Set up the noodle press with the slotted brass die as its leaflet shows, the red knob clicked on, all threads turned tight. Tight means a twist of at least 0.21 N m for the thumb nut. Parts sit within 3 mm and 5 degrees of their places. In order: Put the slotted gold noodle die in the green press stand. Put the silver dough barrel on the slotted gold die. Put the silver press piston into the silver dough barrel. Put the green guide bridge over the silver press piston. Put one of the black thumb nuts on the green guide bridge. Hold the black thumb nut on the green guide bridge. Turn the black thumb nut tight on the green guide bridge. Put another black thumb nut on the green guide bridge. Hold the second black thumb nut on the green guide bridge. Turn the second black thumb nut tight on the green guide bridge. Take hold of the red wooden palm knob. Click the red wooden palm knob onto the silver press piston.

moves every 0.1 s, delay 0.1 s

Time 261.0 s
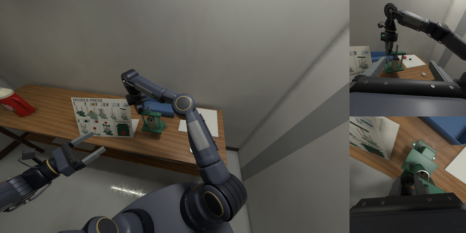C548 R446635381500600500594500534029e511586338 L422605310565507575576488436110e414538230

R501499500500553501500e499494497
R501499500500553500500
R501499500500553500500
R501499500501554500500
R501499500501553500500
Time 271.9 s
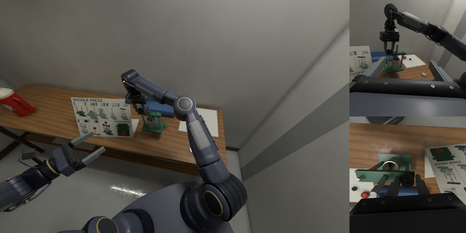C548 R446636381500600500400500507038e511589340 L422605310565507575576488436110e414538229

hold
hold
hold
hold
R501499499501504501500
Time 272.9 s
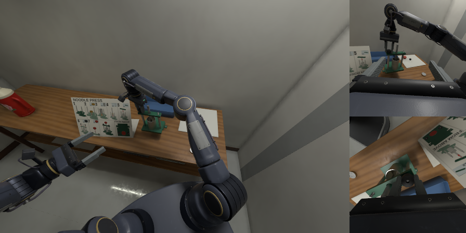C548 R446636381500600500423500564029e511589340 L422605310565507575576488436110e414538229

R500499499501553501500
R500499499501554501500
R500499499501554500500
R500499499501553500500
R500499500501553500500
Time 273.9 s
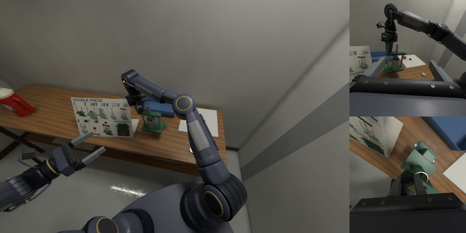C548 R446636381500600500590500544029e511586339 L422605310565507575576488436110e414538230

R501499500500554500500
R501499500501554500500
R501499500500553500500
R501499500500554500500
R501499500500552500500
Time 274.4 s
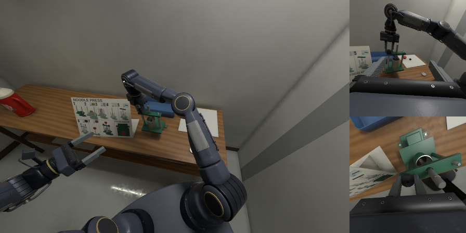C548 R446636381500600500585500448029e511584337 L422605310565507575576488436110e414538230

R501499500500554500500
R501499500500550500500
R501499500500532500500
hold
R501499500500502500500
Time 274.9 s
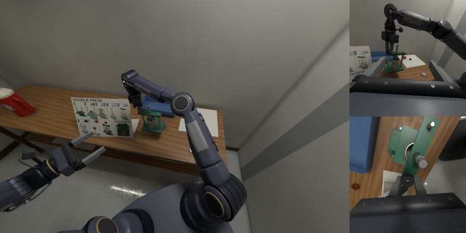C548 R445636381500600500524500403029e510582336 L422605310565507575576488436110e414538230

hold
R501499500500500500510
R501499500500499500508
hold
hold
R502500499
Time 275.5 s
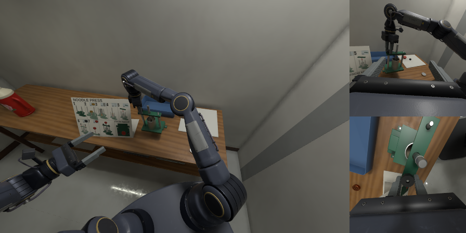C548 R445636381500600500524500403037e510582336 L422605310565507575576488436110e414538230

hold
R502499499500497500500
R501499499500478500500
R501499499500458500500
R502499500501449500500
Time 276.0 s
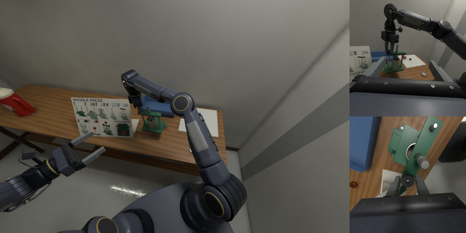C548 R445636381500600500537500407037e510583336 L422605310565507575576488436110e414538229

R502499499500447500500
R502499499500446500500
R501500499500446500500
R501500500500446500500
R501499499500447500500
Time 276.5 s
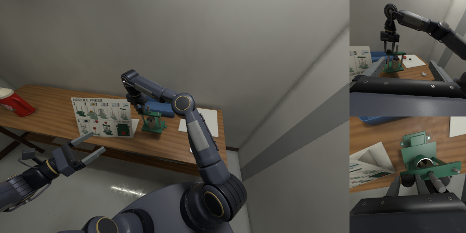C548 R446636381500600500598500480037e511584338 L422605310565507575576488436110e414538229

R501499499501446500500
R501499499500446500500
R501499499500447500500
R501500499500447500500
R502499500500447500500
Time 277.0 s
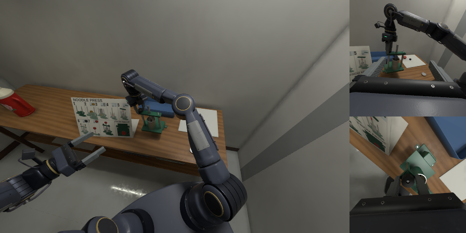C548 R445636381500600500570500572037e511586338 L422605310565507575576488436110e414538229

R502499499500447500500
R501499499500447500500
R501500499500447500500
R501500499500446500500
R502499499500447500500
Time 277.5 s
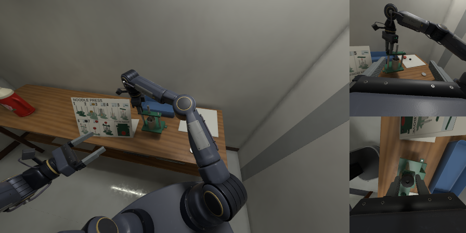C548 R446636381500600500478500597037e511588339 L422605310565507575576488436110e414538229

R501499499500447500500
R501499499500447500500
R501499499500446500500
R501499499500450500500
R501500499500470500500
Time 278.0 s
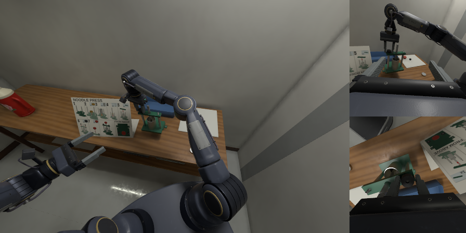C548 R446636381500600500406500533037e512589340 L422605310565507575576488436110e414538229

R502500500500489500500
hold
R501499499500500500480
R501499499
hold
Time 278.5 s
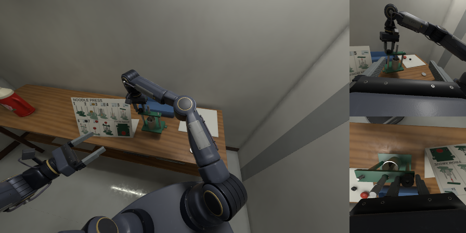C548 R446636381500600500400500506037e511589340 L422605310565507575576488436110e414538229

hold
hold
hold
R501499499501504500500
R501499499501523501500
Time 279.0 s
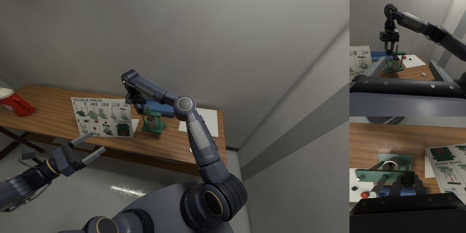C548 R446636381500600500400500509029e511589340 L422605310565507575576488436110e414538229

R501499499500543501500
R501499499500552500500
R501499499500555500500
R501499499500554500500
R501499499500554500500
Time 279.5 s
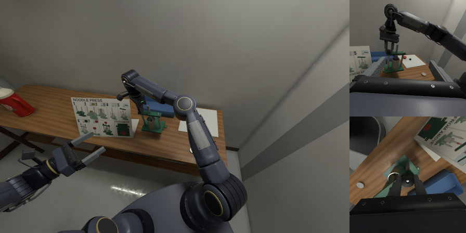C548 R446636381500600500438500579029e511588340 L422605310565507575576488436110e414538229

R501499499500555500500
R501499499500555500500
R500499499500554500500
R500499500500553500500
R500499500500553500500
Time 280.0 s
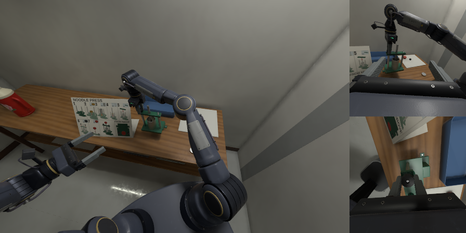C548 R446636381500600500535500594029e511587339 L422605310565507575576488436110e414538229

R501499500500555501500
R501499500500556501500
R501499500500554500500
R501499500500555501500e498494497
R501499500500554501500
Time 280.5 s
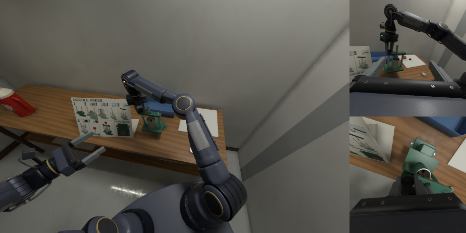C548 R446636381500600500598500519029e511586338 L422605310565507575576488436110e414538230

R501499500500554501500
R501499500500554500500
R501499500500555500500
R501499500501553501500
R501499500501555501500
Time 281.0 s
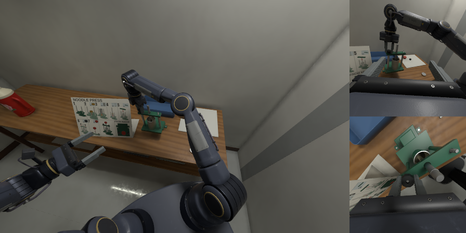C548 R446636381500600500568500427029e510583337 L422605310565507575576488436110e414538229

R501499500500551500500
R501499500500532500500
hold
hold
hold
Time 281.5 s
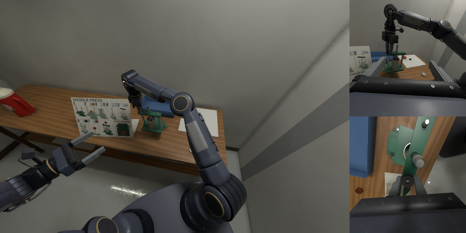C548 R446636381500600500517500401029e510582336 L422605310565507575576488436110e414538229

R501499500501511501500
R501499500501520501500
R501499500501515500500
R501499499501506500500
hold
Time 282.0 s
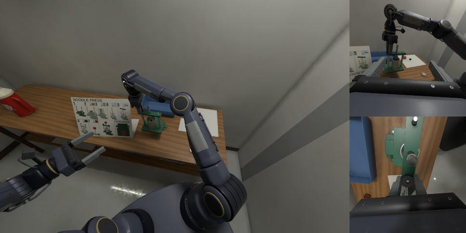C548 R446636381500600500500500400029e510582336 L422605310565507575576488436110e414538229

hold
R501499499500502500515
hold
hold
hold
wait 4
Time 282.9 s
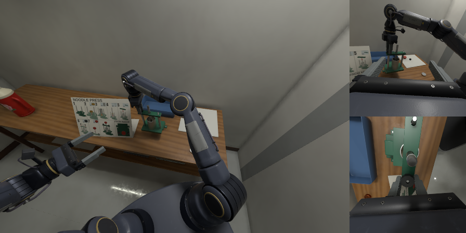C548 R446636381500600500499500400038e510582336 L422605310565507575576488436110e414538229

hold
hold
R501486500
R502471500500499500508
R505461499500495500500
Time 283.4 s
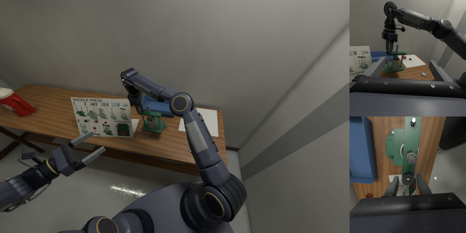C548 R445632381500600500498500400044e509581335 L422605310565507575576488436110e414538229

R511459500500490500500
R522467503501488500500
R534476505501486500500
R544491508500485500500
R550502510500483500500
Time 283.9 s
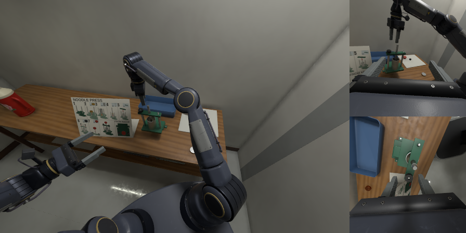C548 R456615383500600501519501402052e513574333 L422605310565507575576488436110e414538229

R551513510500483500500
R549518510499483500500
R548522511499483500500
R545524511500483500500
R544527511500483500500
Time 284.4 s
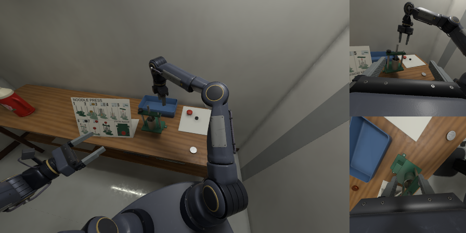C548 R483625389500600500549500413052e539571337 L422605310565507575576488436110e414538229

R543528511500484500500
R542530512500483500500
R541531513500483500500
R540532513500483500500
R539532513501483500500
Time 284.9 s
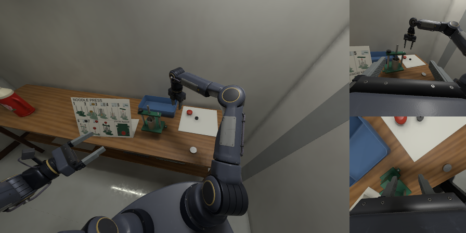C548 R505641397500600500574500433052e557576338 L422605310565507575576488436110e414538229

R538533513501483500500
R539535513500483500500
R537535513500483500500
R537534514501483500500
R536535514501483499500
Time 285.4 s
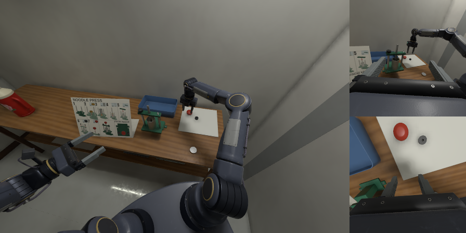C548 R526660404499600500592501461052e568586340 L422605310565507575576488436110e414538229

R536536513500483499500
R534534513500484500500
R533533512501485500500
R526526510501488500500
R518517506501491500500
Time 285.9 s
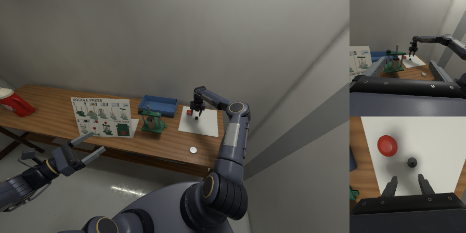C548 R545680412500600500600500491052e574601342 L422605310565507575576489436110e413538229

R510508503
hold
hold
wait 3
R499499499
R498499499
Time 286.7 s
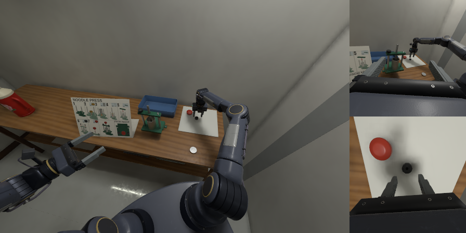C548 R548683413500600501600500495052e575603342 L422605310565507575576489436110e414538229

hold
hold
hold
R500507501499503500500
R500516504499507500500
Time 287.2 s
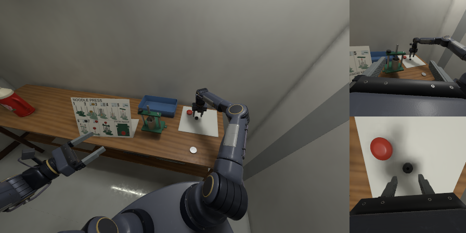C548 R547683413500600501600500495052e575603342 L422605310565507575576489436110e414538229

R501522506500507500500
R502523506501505500500
R501518504
R500511502
R500505501
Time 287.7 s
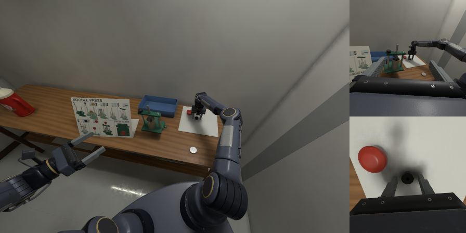C548 R548694416500600500599500486052e571611345 L422605310565507575576488436110e414538229

R500501500
hold
R500499499500500500460
R500499499500500500460
R500499499500500500460
hold
R500499499500500500460
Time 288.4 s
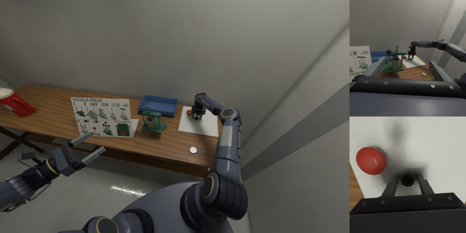C548 R548695417500600500599500486044e570612345 L422605310565507575576489436110e414538229

R500499499500500500470
hold
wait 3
R499485499500497500500
R498469498500493500500
R495459496500488500500
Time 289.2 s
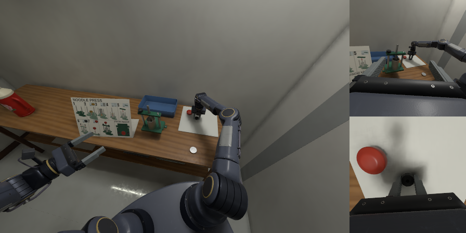C548 R548693416500600500599500488029e570611345 L422605310565507575576488436110e413538229

R490457493500484500500
R484456489500482500500
R480459486500481500500
R477461484500481500500
R475465483499482500500
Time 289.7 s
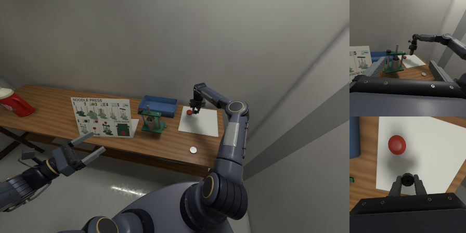C548 R541671412500600501599500517029e573597342 L422605310565507575576488436110e413538229

R471467482499482500500
R469470481500482500500
R468471479500482500500
R468472478500482500500
R467474479500482500500
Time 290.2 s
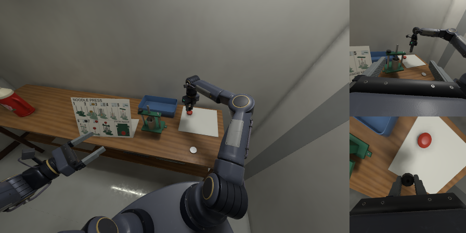C548 R525653403500600500587500549029e571586339 L422605310565507575576488436110e414538229

R466475479500482500500
R466477478499482500500
R466477477499481500500
R465478478500482500500
R464478478500482500500
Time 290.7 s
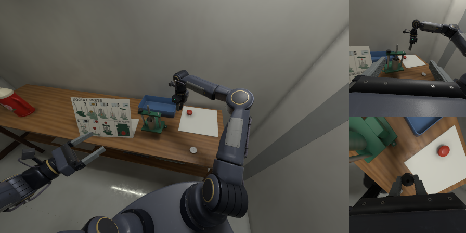C548 R507640391500600500565500576029e564579338 L422605310565507575576488436110e414538229

R464480477500482500500e482497503
R463481477500481500500
R464484478500482500500
R465486479500483501500
R472491483500487501500
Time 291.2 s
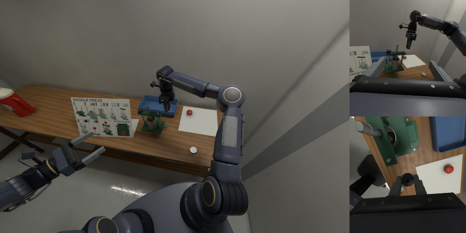C548 R487630380500600500535500594029e554576339 L422605310565507575576488436110e414538229

R481495489500491500500
R490498494
hold
R501499499
R501499499
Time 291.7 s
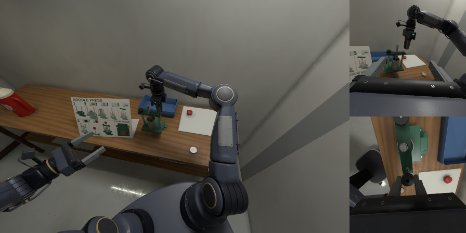C548 R478628375500600500521500598029e548575339 L422605310565507575576488436110e414538229

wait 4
R502500499
hold
hold
hold
R494503500
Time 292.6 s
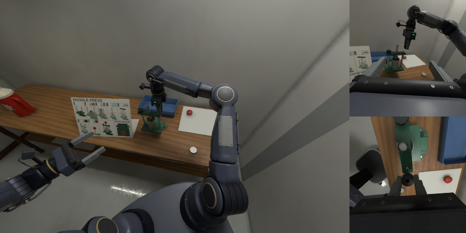C548 R478628375500600500521500598029e548575339 L422605310565507575576488436110e414538229

R488506502
R490507501
R496506500
R500507499
R501508499
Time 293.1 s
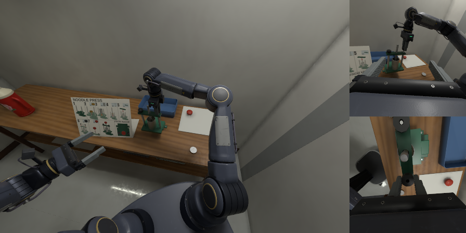C548 R474631375500600500521500598029e545577341 L422605310565507575576488436110e414538229

R501508499
R501507500
R501504499
R501501499500500500500
hold
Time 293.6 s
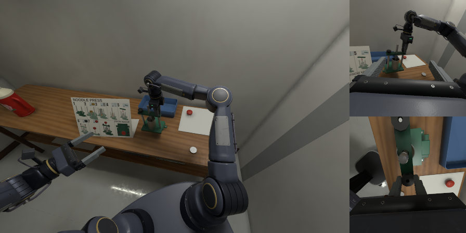C548 R474634375500600500521500598029e545578341 L422605310565507575576488436110e414538229

hold
R501501499500521500500
R501502499500543500500
R501502499500551500500
R501502499500551500500
R501502499500552500500e498495498
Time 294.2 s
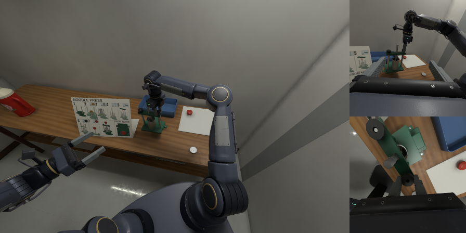C548 R474634375500600500565500576029e544576340 L422605310565507575576488436110e414538230

R501502499500553500500
R501502499500552501500
R501502499500552501500
R502502500500553501500
R502502500500553501500
